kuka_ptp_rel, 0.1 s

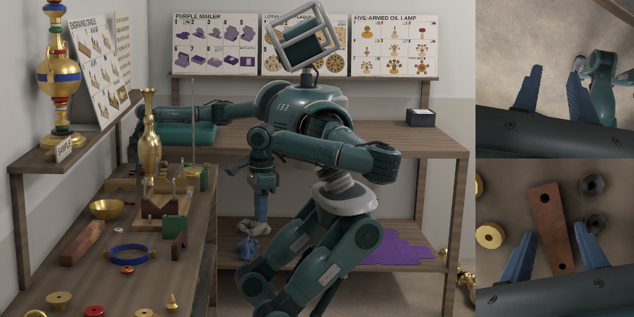R joints 60 60 -54 71 -102 93 -73, 505 -460 769, 2 9 -100, 98 -18 0, 47. L joints 106 100 -96 131 -86 100 -148, 279 401 862, -1 1 -100, 1 -100 -1, 30. Torso joints 257. Base. Camera 686 1899 1420, -22 -94 -25, -97 22 1

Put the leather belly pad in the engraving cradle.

R: PTP_REL {A1 -0.01, A2 0.03, A3 -0.41, A4 0.89, A5 -1.06, A6 -0.04, A7 0.85}
